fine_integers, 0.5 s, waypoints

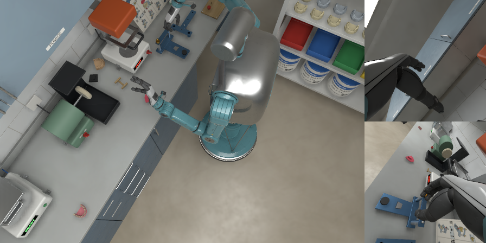R 454 -243 1106, -3 -6 -100, 54 84 -6, 36, tips 15 22 124, 24 73 125, 6 73 125. L 497 217 1236, 97 -6 22, 23 8 -97, 96, tips 15 12 123, 21 -106 124, 4 -106 125. Base. Camera -15 737 2548, 16 -29 -94, -95 -31 -7
45434,-24326,110640,-8862,-29994,975,3612,1452,2155,12407,2403,7252,12538,630,7280,12531,49716,21731,123592,-9504,11162,-12788,9600,1521,1199,12310,2117,-10571,12422,410,-10626,12528,0,0,0

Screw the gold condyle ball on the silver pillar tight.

44877,-21519,110914,-3545,-31183,10,3630,1377,2212,12427,2404,7246,12540,628,7274,12535,49713,21723,123619,-9495,11164,-12793,9600,1521,1199,12310,2117,-10571,12422,410,-10626,12528,0,0,0
